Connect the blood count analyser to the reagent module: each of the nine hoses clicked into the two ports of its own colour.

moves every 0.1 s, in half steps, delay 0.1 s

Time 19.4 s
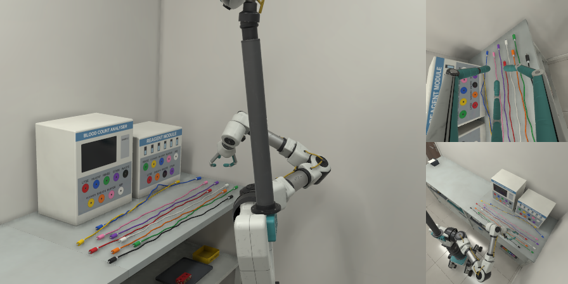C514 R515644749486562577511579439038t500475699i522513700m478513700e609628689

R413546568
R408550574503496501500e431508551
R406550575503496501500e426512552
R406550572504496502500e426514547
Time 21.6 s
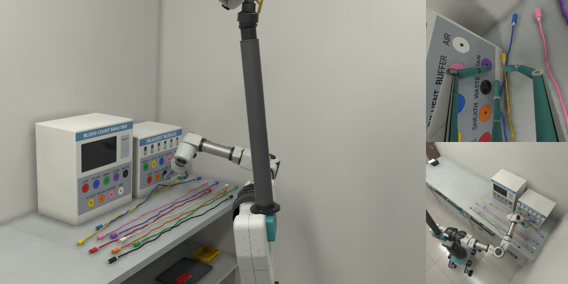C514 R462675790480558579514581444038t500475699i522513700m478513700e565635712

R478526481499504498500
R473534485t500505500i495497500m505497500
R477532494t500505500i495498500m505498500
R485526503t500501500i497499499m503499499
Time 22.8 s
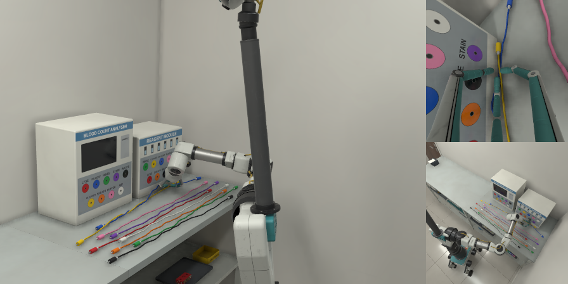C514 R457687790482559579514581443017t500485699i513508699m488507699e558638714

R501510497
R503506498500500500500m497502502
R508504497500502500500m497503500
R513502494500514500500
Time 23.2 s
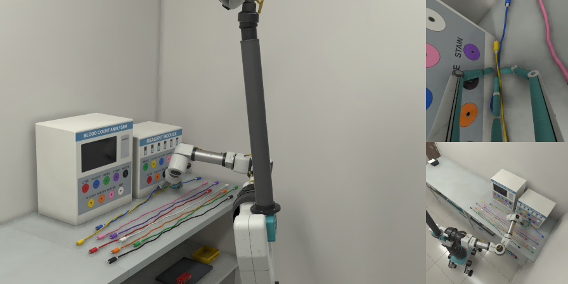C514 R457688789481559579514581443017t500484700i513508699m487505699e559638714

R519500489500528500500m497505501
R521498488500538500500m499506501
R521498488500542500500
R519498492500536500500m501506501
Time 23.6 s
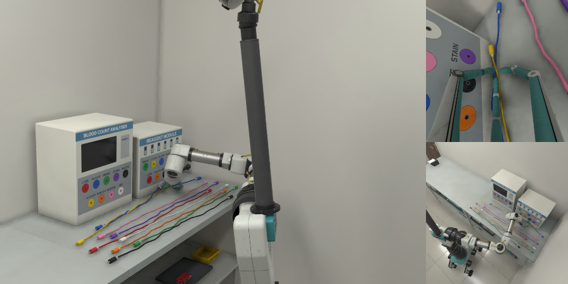C514 R460689788494559581503581441020t500484700i513508699m483506700e553640714

R516498494499528498500m503506501
R512498497501518497500
Rm504506500
Rm504506500
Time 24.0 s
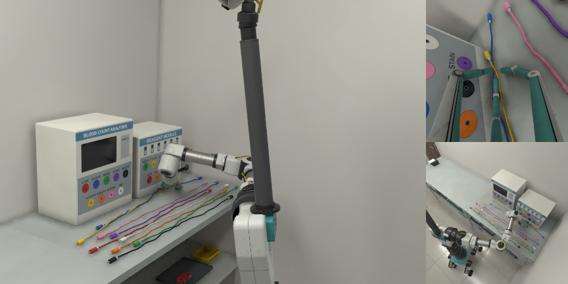C514 R462688788504559581497581441020t500484700i513508699m483507700e549642715

R507500500500502500500m505506500
Rm505506500
hold
hold
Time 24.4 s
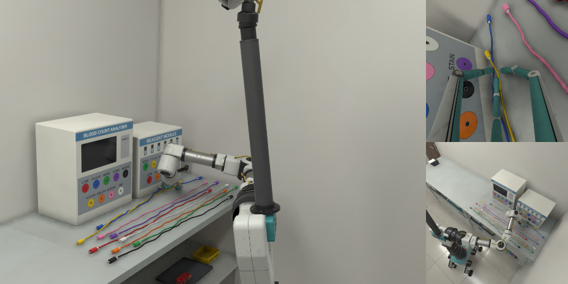C514 R463689788505559581496581441019t500484700i513508699m486507700e549642715

Rm503507500
R504500499t500504500i499499501m505502500
R503504501496506498500t500506500i497498501m505499500
R502510499493510497500t500506499i496498500m505498500
Rt500506499i495498500m504498500
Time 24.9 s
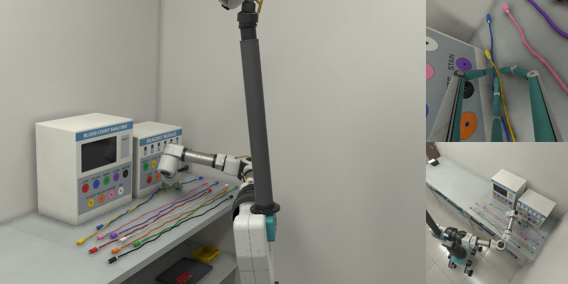C514 R463689788506560580495580441011t500489700i511505700m490505699e547642715

R502506499t500506500i495499500m504499500
Ri495501500m505501500
Rt500505500i495501501m505501501
R503502501t500507499i495500500
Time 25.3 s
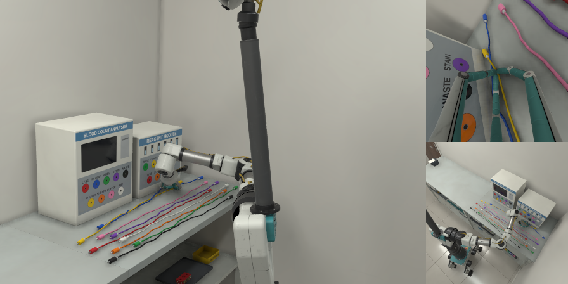C514 R463690788509561579494579439002t500494700i507501699m492501699e546643715

Rt500507499i494500500m506500500
R503496501t500507499i493499500m507499500
R504486499i493499499
R506474498498500501500t500507498i492498499m508499499
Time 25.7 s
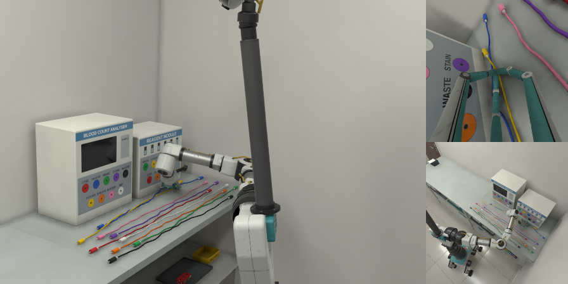C514 R463690788509561579494579439000t500495701i507501701m493501701e546643715

R511462495t500510496i490496496m510497496
R516454492t500514495i484492493m516492493
R520454487t500517493i480489490m519490490
R520462487m519490491
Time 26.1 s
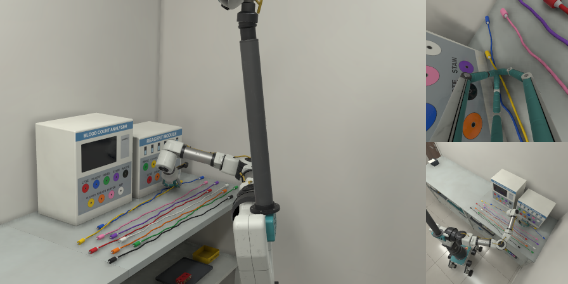C514 R464685787508562578494579439000t500497701i506503702m494503701e547642715

R517472486
hold
R508490494t500515494
hold
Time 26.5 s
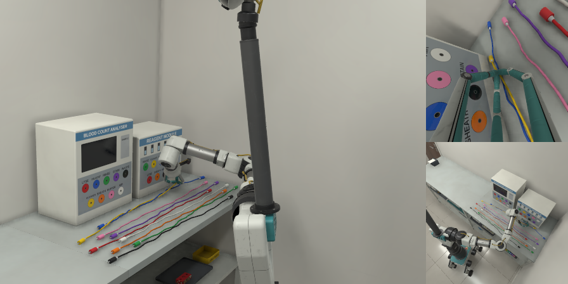C514 R467681786508562578494579439000t500498701i505504701m494503701e550640715

hold
hold
hold
hold
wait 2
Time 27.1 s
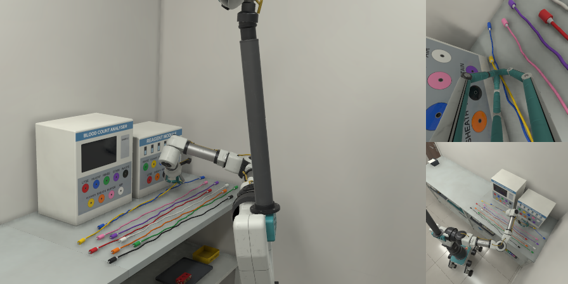C514 R467681786508562578494579439000t500498701i505504701m494503701e550640715

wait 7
R500482493500502500500
R501468487500504500500
R507458481500512500500
R516460477502518499500
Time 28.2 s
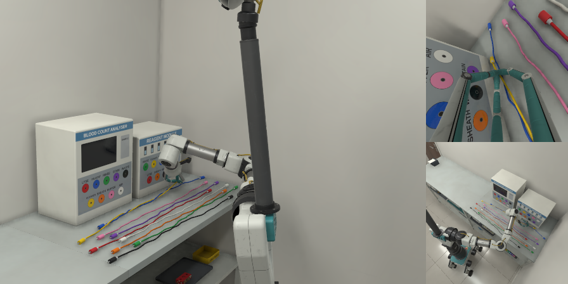C514 R467679785509562578493579439000t500498701i505504701m494503701e549640715

R527472472502526499500
R532484469503530501500
R535504469501532502500
R531518474500530500500
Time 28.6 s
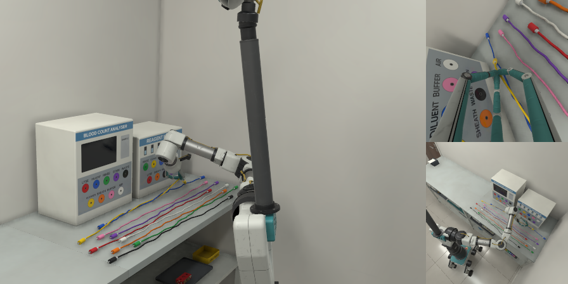C514 R471674781518561577486579440000t500498701i505504701m494503701e546641715

R521534481500522500500
R510542486500514500500
R502546489
R496544491
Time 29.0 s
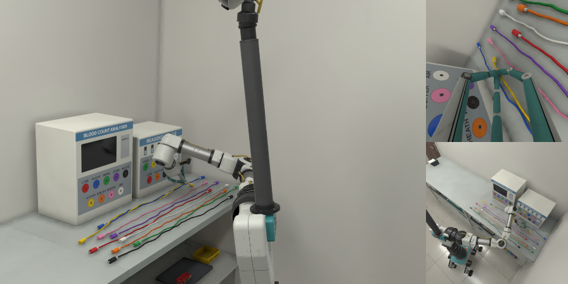C514 R475680778529561574478579443000t500498701i505504701m494503701e544642715

R494538492
R496530493
R498518494
R499508496
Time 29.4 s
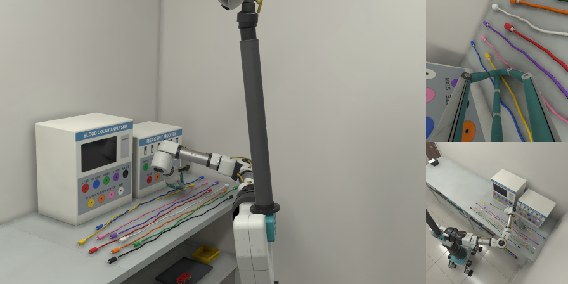C514 R474686777529561573477579443000t500498701i505504701m494503701e543643715

hold
hold
hold
hold
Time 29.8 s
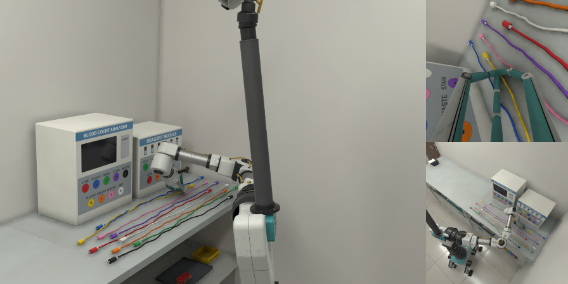C514 R474688777529561573477579443000t500498701i505504701m494503701e543644715

hold
hold
hold
hold
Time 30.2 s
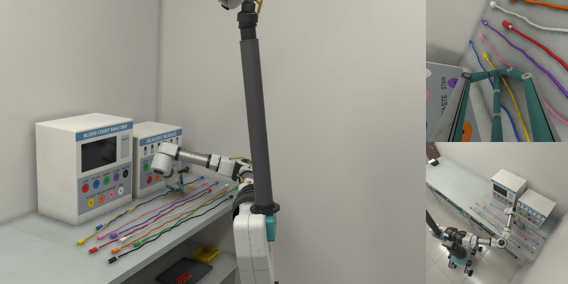C514 R474688777529561573477579443000t500498701i505504701m494503701e543644715

hold
hold
hold
hold
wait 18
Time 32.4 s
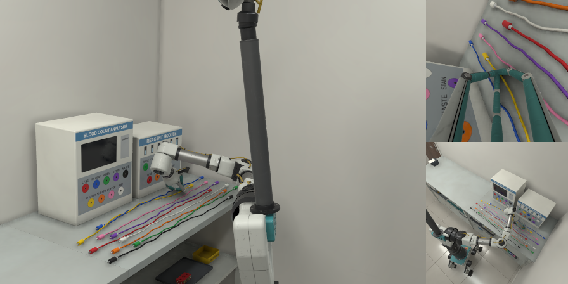C514 R474688777529561573477579443000t500498701i505504701m494503701e543644715

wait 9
Rt500513494i483489491m517490492
Rt500501497i494496495m506497495
Rt500485499i509505498m491505498
Rt500478500i516509499m484510499
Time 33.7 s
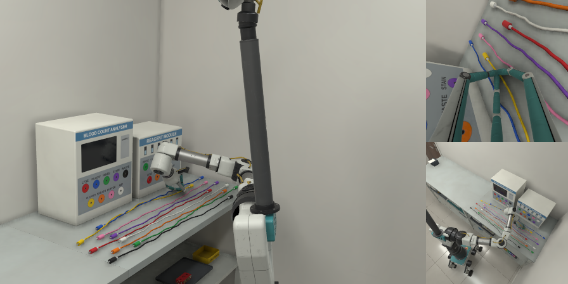C514 R474688777529561573477579443000t500495699i506503700m493503700e543644715

Ri516510501m484510501
Rt500492500i509505500m492505501
hold
hold
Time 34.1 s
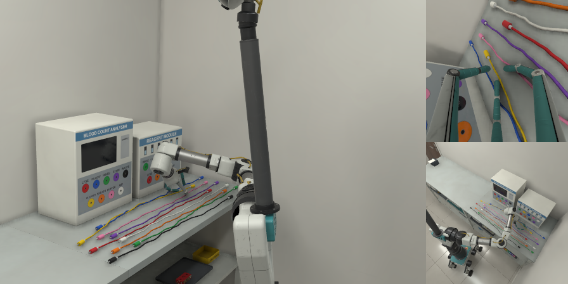C514 R474688777529561573477579443037t500475700i522512699m478512700e543644715

hold
hold
R502492499
R502486499
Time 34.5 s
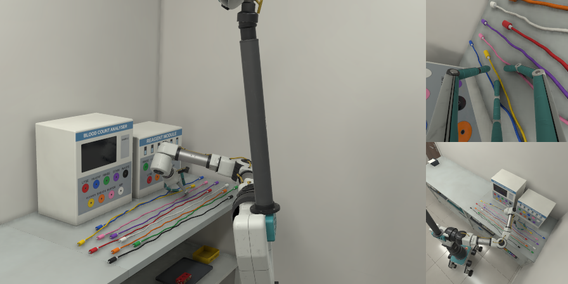C514 R474687777529561573477579443038t500475700i522512699m478512700e543644715

R503478498
R510472493
R522466486500502500500
R542462477500506500500
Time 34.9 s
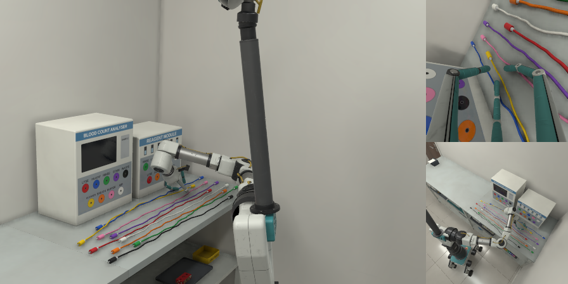C514 R474685777529561573477579443038t500475700i522513699m478512700e543643715

R553462472500508500500
R547472473
R534482479
R523490487
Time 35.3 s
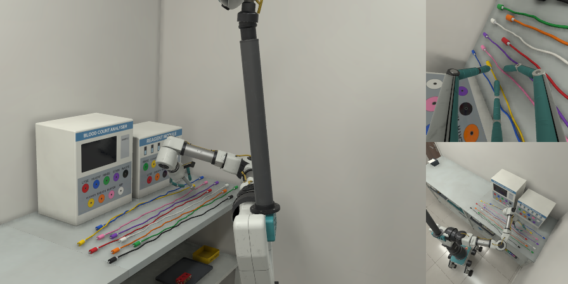C514 R482680772531561572475579444038t500475700i522513699m478512700e549640715

R518492491500502500500
R518492491500504500500
R517494489
R515494490
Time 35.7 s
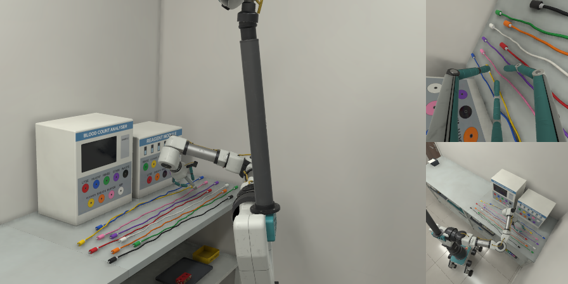C514 R485679771533561572475579444038t500475700i522513699m478512700e551640715

R515494490500502500500
R518492491
R518492491500502500500
R518492491500502500500
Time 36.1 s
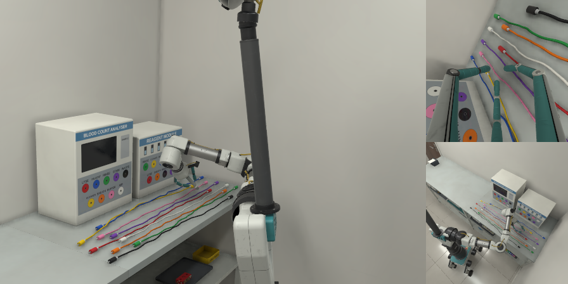C514 R487678770533561572474579444038t500475700i522513699m478512700e553639714

R518494491500502500500
R518496491500502500500
R518496491500504500500
R518492491e509492499
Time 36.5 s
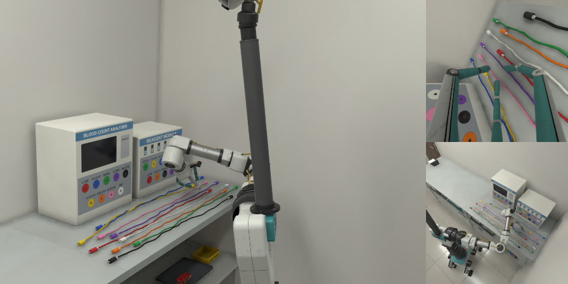C514 R490678769534561571474579445038t500475700i522513699m478512700e555638714

R534488482500504500500
R565482468500508500500e549464491
R577486478500512500500e552438487
R559498509500514500500
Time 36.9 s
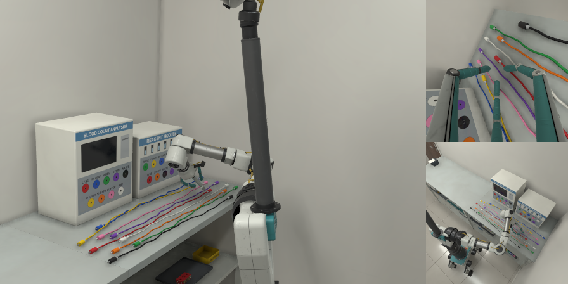C514 R497677766536561570472579445038t500475700i522513699m478512700e559636714

R526514538500514500500
R503530551
R496534544500506500500
R497526528
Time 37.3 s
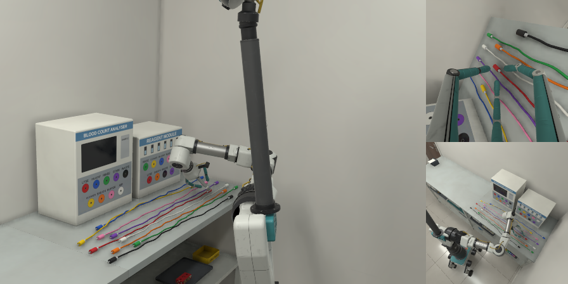C514 R501680771541562567468579447038t500475700i522513699m478512700e562631713

R499514513
R502504503
R503500498500500500500
hold
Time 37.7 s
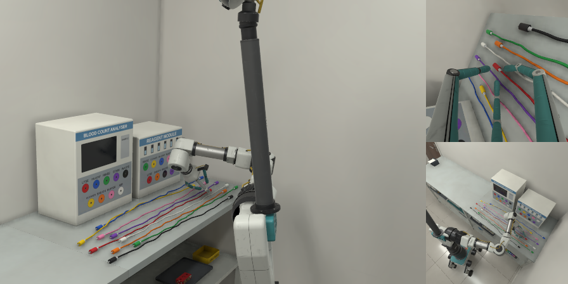C514 R501683774541561567468579448038t500475700i522513699m478512700e560632713

hold
hold
hold
R501496497
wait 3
R512508514t500503500i498499500m503498500
R518520527t500505500i493496500m505497500
R520526530501502502500t500505500i491495500m505497500
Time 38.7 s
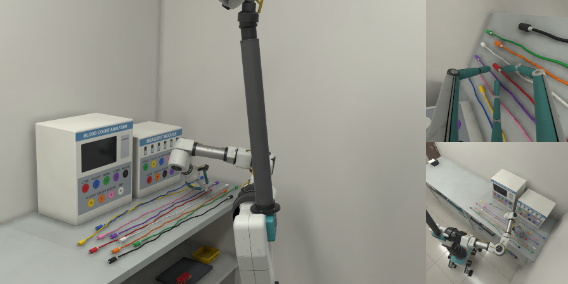C514 R502684776542561567468579448032t500478700i520511699m481511700e561632713

R513526520t500505500i496498500m505497500
R507520510t500505500i497498500m505498500
R504516502t500505499i495497499m506497498
R505508504t500502500i498499500m502499500
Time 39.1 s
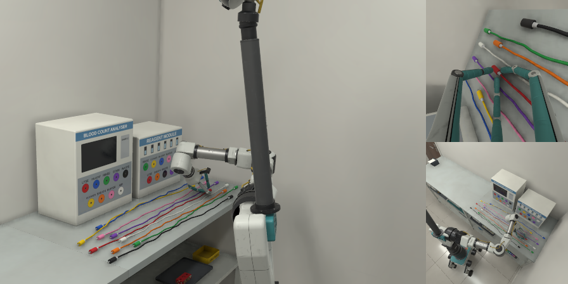C514 R504688779542561567467579448019t500484700i514508699m486508700e562631713

R505504504
R508500504
R507498503
Ri502502501m498502500
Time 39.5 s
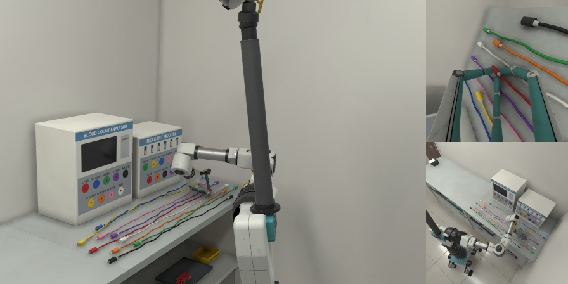C514 R504689779542562567467579448015t500485700i512506699m488506699e562631713

R502498499
hold
Rm499502501
Ri502503501
hold
Rm498503501
R501500497i502503501
Rt500505500i496499501m504499501
R501502497i496499500
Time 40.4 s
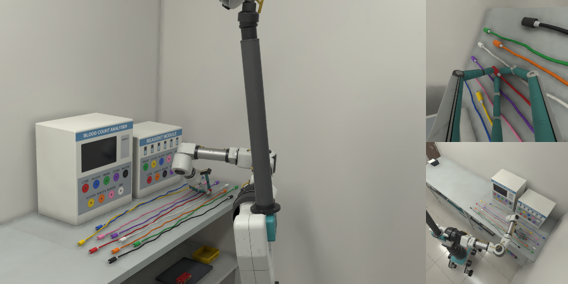C514 R504689780542561567467579448016t500485700i512506699m488507699e562631713

R501504497t500505500i495498500m505498500
Rt500501499i498500499m503500499
Rt500505498i493497497m507497497
R502498499t500508497i490496496m510496496
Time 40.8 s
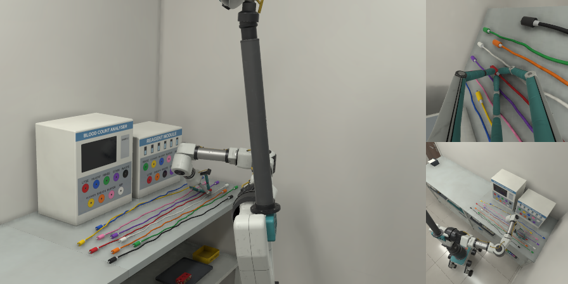C514 R504689779542561567467579448009t500488700i510504699m490504700e562631713

hold
R502494499
R501492497
R501488497
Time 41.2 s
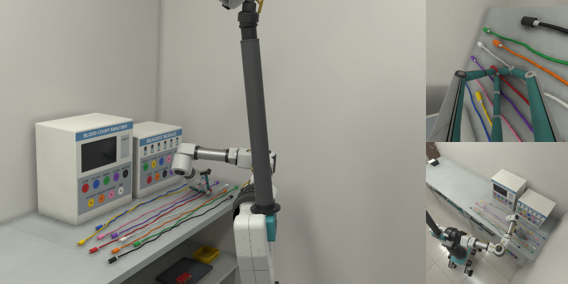C514 R504689779542561567467579448006t500490699i509504699m492504699e562631713

R501478494
R500462493
R499452491t500507498i489495496m510494496
R497452488t500508497i488494495m512494495
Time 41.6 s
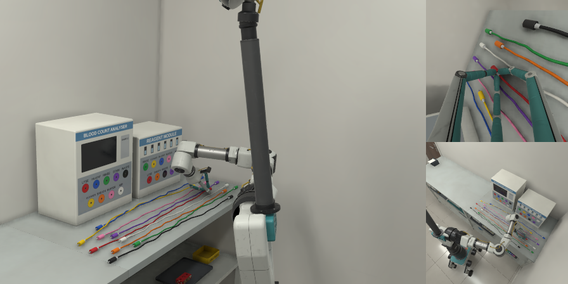C514 R504685779542562567467579448005t500492699i508504699m492504699e562630713

R497462488t500509497i487493495m513493495
R498476489i486493495
hold
hold
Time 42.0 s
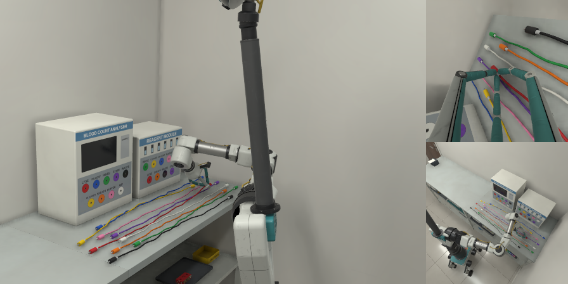C514 R503680778542562567467579448004t500492698i508504699m492504699e562630713

R501496497
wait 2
Re498512501
hold
Re497518502
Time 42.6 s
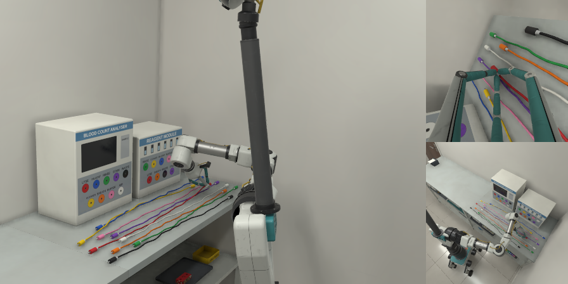C514 R503680778542562567467579448004t500492698i508504699m492504699e562631713

Re497518502
Re499524503
hold
hold
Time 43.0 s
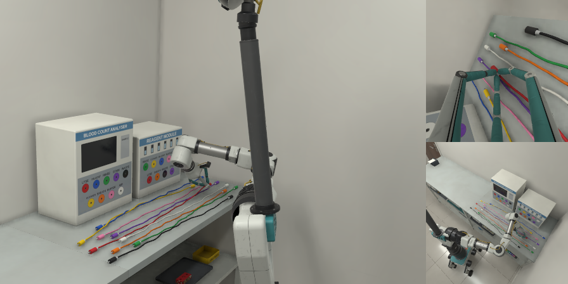C514 R503680778541562567467579448004t500492698i508504699m492504699e562634713

Re497514502
hold
hold
hold
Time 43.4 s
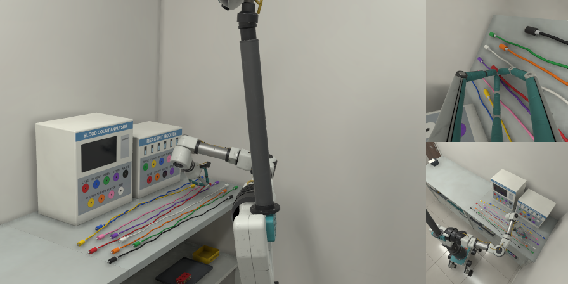C514 R503680778542562567467579448004t500492698i508504699m492504699e562635713

hold
hold
R486484490
R471474481500498500500
R451468477500488500500
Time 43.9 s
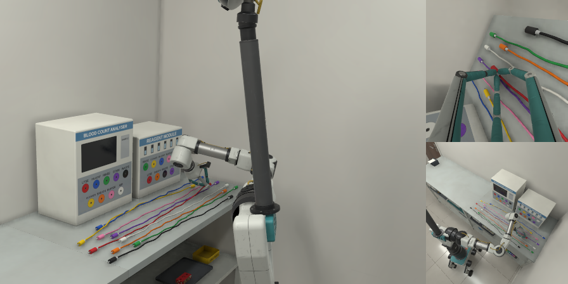C514 R502680777542562567467579448004t500492698i508504699m492504699e561636713

R443474480500474500500
R446478483501462502500
R451484485503454501500
R457486483503450501500e543488493
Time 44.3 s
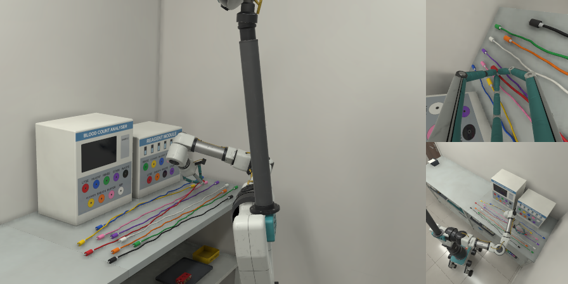C514 R493676775532562572475579444004t500492698i508504699m492504699e560636713

R461488481503448501500e551488490
R462490480502448503500
R466490477502448503500
R465492473501448502500
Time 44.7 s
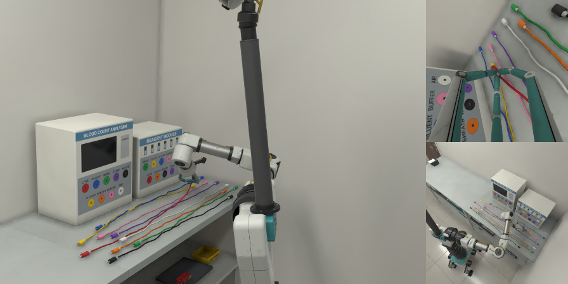C514 R485674773510560579491580440004t500492698i508504699m492504699e569634712

R468492471501448502500
R469492468501448502500
R472492468501446502500
R471490467501446502500
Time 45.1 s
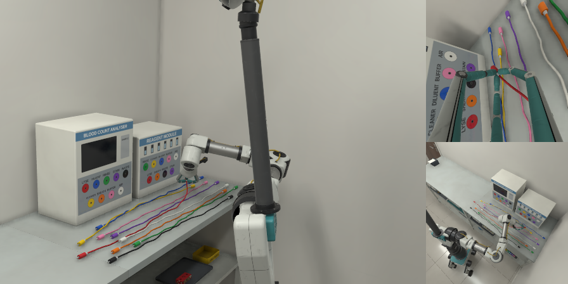C514 R477674769486560579508580441004t500492698i508504699m492504699e579630708

R471492467501446502500
R472492466501448502500e554492473
R472492466502448503500
R473492467502448503500
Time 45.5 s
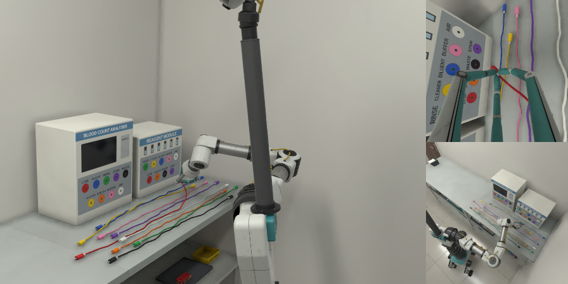C514 R472673764466559573523581445004t500492698i508504699m492504699e586628705

R472492468501448502500
R472492468501448502500
R468492471501446502500
R467492472502446503500
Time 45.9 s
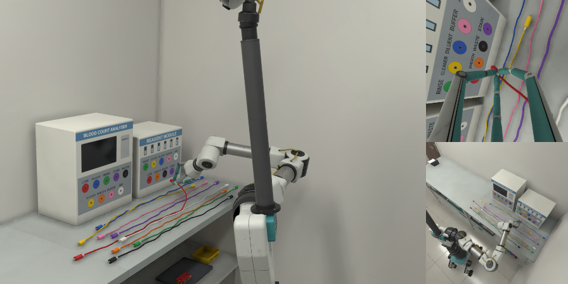C514 R465672757444558559538581456004t500492698i508504699m492504699e595627700

R463492477502450503500
R453494483502464503500
R443496490e463518524
R451498495
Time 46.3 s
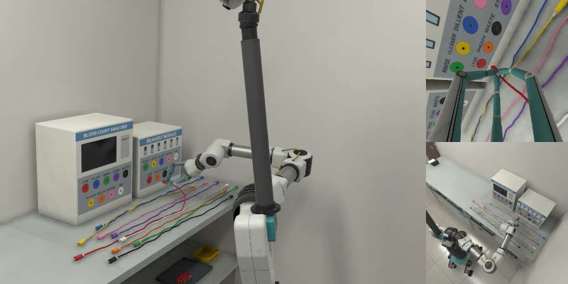C514 R457671753430557543547582468004t500493698i508504699m492504699e594627700

R466498499
hold
hold
hold
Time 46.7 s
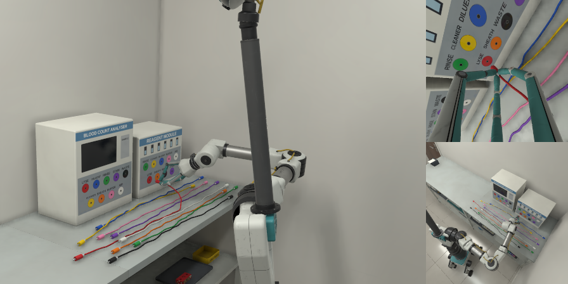C514 R452672753429557542547582469004t500493698i508504699m492504699e590629703

hold
hold
hold
hold
